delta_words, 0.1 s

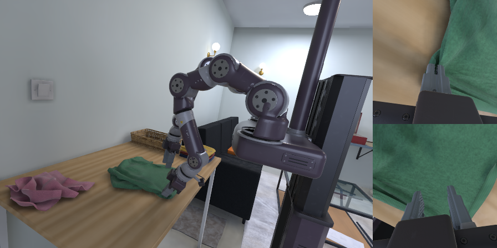R -42 376 835, -13 99 -1, -40 -5 92, 40. L -23 436 679, -46 85 28, 9 -26 96, 3. Base. Camera 463, 3 19 98, 99 -14 0

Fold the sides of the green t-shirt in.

R left 34 down 11 near 30 tipnear 1 cw 7 L near 1 tipaway 0 open 1
